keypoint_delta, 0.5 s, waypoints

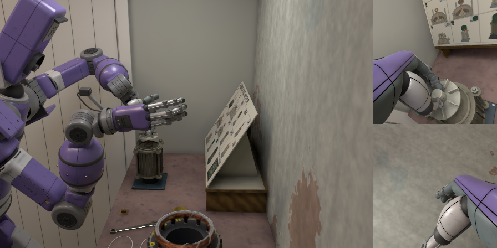R -49 257 861, 79 -18 59, 58 -10 -81, 96, tips 15 -12 123, 21 106 124, 4 106 125, -13 107 122. L -154 516 1317, 0 100 0, -70 0 -71, 13, tips 15 -33 124, 25 -61 126, 6 -62 124, -10 -43 55. Base. Camera 747, 0 35 94, 100 0 0

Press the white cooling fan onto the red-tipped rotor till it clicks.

R500501500500499499500499499t500500500 L498516497514501513494500496t506474489i496517493m500510496r500500500 B500500500
